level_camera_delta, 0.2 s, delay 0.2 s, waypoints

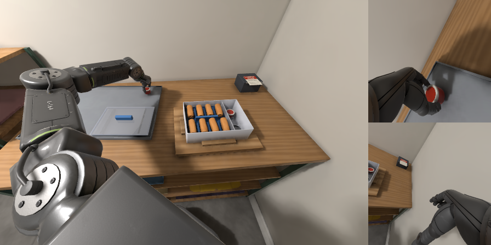R 454 78 41, 0 100 0, 54 0 84, 81, tips 13 -10 103, 18 89 104, 3 90 105, -11 90 102, -24 88 86. L -227 427 650, -17 98 5, -31 0 -95, 22, tips 13 -15 105, 13 -63 105, 5 -37 58, -9 -34 52, -18 -33 47. Base. Head 33 48. Camera 467, 0 75 66, 100 0 0

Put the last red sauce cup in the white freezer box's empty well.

R500500499500500500500 L543430471500490500486t500488498i501512497m500500497r500500497l500500498 B500499500 E498499
